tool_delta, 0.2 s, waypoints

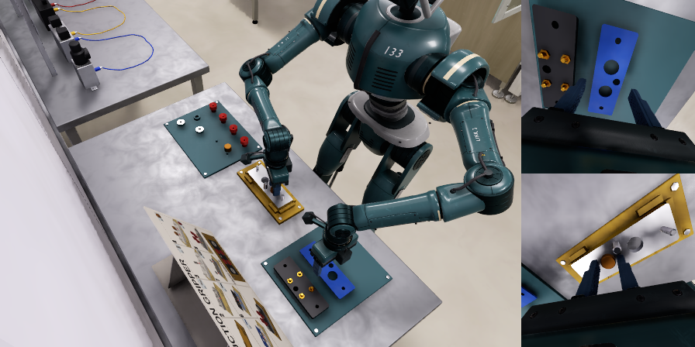R 43 983 730, 0 100 -1, -24 0 97, 30. L 182 975 476, 0 100 0, 83 0 56, 72. Base. Camera 1035, 0 78 62, 100 0 0

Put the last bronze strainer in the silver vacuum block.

R510521464499500499500 L500500500500500501500 B500501500
